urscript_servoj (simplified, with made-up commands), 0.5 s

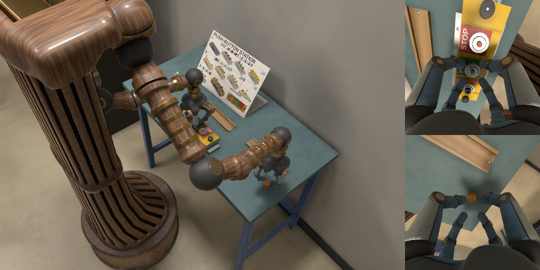R joints 102 63 -113 96 59 -72 118, 425 -645 89, 0 0 -100, -41 -91 0, 46, tips 0 -33 179, 33 0 179, 0 33 179, -32 0 179. L joints 67 -35 -90 97 -35 -96 70, 401 -176 90, -1 -1 -100, -63 -78 1, 53, tips 0 36 179, 36 0 179, 0 -36 179, -37 0 179. Torso joints 637. Base. Camera -389 -1063 1458, 43 45 -78, 73 -68 1
right: servoj([1.7843, 1.1020, -1.9731, 1.6733, 1.0329, -1.2626, 2.0639])
right: rq_move(195)
right: set_thumb([0.000, -0.033, 0.179])
right: set_index([0.033, 0.000, 0.179])
right: set_middle([0.000, 0.033, 0.179])
right: set_ring([-0.032, 0.000, 0.179])
left: servoj([1.1654, -0.6103, -1.5683, 1.6890, -0.6033, -1.6672, 1.2262])
left: rq_move(186)
left: set_thumb([0.000, 0.036, 0.179])
left: set_index([0.036, 0.000, 0.179])
left: set_middle([0.000, -0.036, 0.179])
left: set_ring([-0.037, 0.000, 0.179])
set_torso([0.637])
set_base([0.000, 0.000, 0.0000])

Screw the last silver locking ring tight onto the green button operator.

right: rq_move(194)
right: set_ring([-0.033, 0.000, 0.179])
left: servoj([1.1652, -0.6053, -1.5601, 1.6677, -0.5978, -1.6452, 1.8865])
